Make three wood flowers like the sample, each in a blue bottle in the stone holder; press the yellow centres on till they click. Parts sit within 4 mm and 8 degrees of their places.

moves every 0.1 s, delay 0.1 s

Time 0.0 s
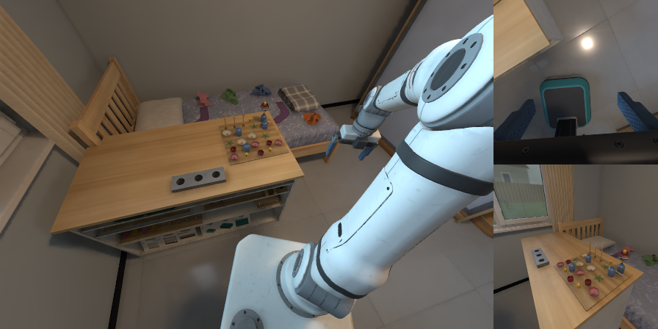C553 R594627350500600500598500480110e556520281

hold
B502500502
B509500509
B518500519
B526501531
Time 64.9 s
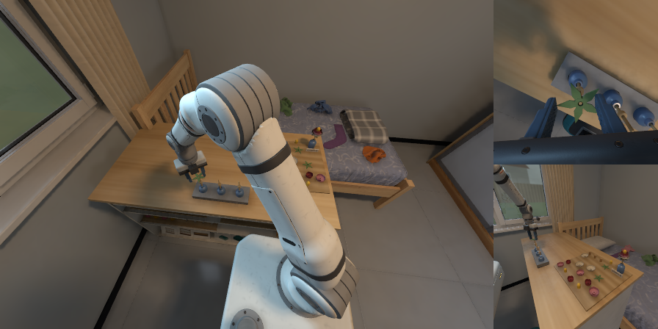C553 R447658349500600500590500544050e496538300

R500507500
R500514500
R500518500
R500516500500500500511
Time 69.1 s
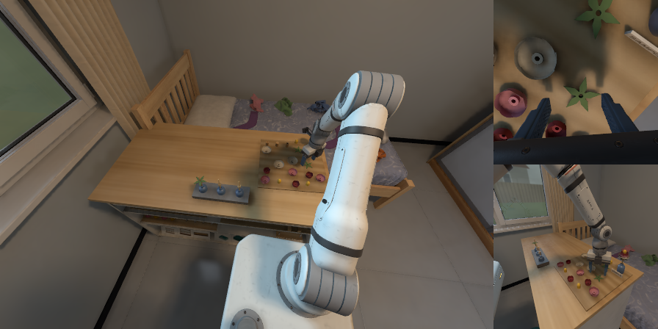C553 R586682388500600500587500549067e567554330

hold
hold
hold
R500509500
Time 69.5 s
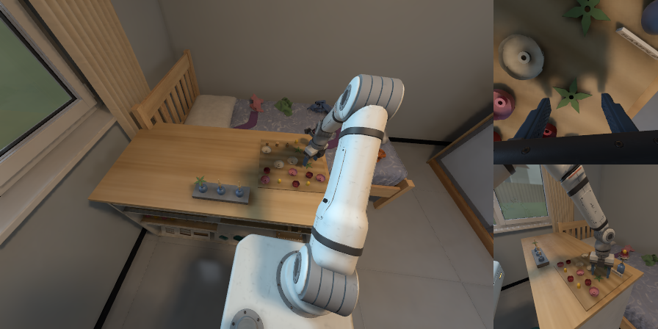C553 R587683388500600500587500548067e567555330

R499517500500499500460
R499515500500499500460
R500507500500500500460
R500502499500500500460
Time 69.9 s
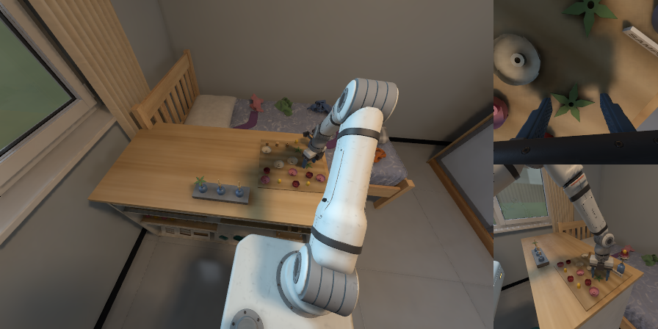C553 R587689388500600500587500549055e568558332

R500500500500500500460
R500500500500500500490
R500500500500500500490
R500500500500500500490
hold
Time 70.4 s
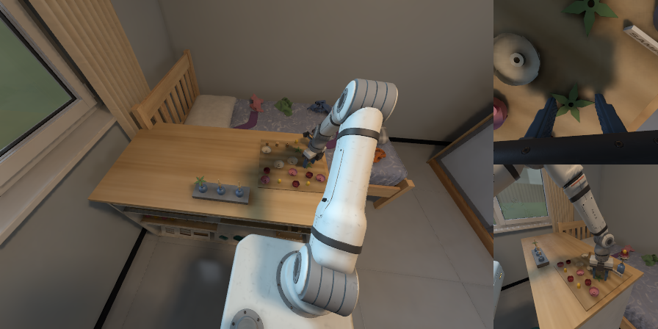C553 R587689388500600500587500549050e568558333

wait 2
R495489498500501500500
R488478496500502500500
R474474491500504500500
R461476487500506500500
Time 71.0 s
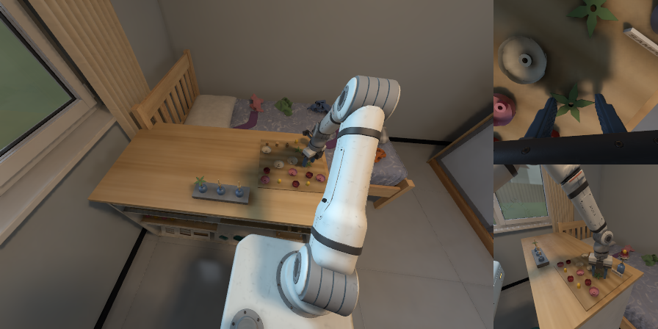C553 R583683387500600500588500547050e564552329

R454478485500507500500
R452480484500508500500
R452482484500508501500
R451483485499508501500
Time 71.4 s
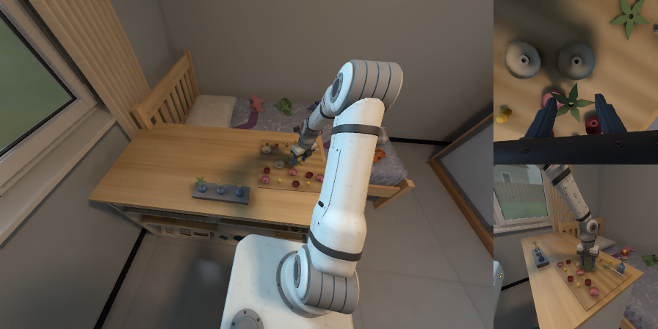C553 R564674381501600501593499537050e552542322

R451484484499508501500
R451485484500507500500
R451485484500507500500
R450485484500508501500
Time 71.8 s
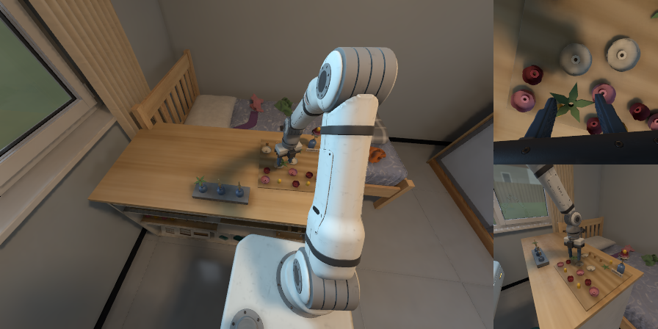C553 R543667375501600500596499527050e541536315

R450486484500508501500
R451487484500508501500
R451487484500508501500
R450487484499508501500
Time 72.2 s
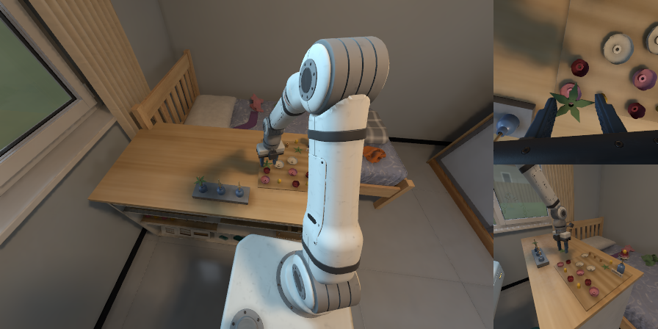C553 R522662368500600501599500515050e531532308

R450488484499507500500
R450488484500507500500
R450489484500508501500
R450489483500508501500
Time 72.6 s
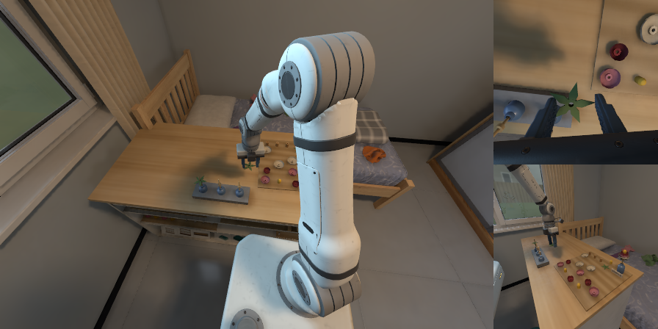C553 R500656362501600500600499503050e522530302

R450491484500508501500
R451492485500507501500
R459497487500507501500
R469501490500507500500
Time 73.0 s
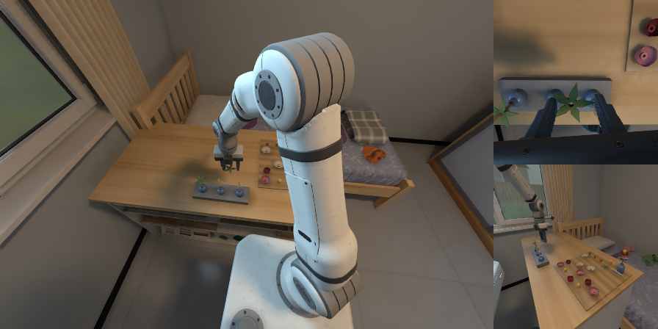C553 R479653355500600500600500492050e514530298

R483502494499505500500
hold
R500500500500500501500
hold
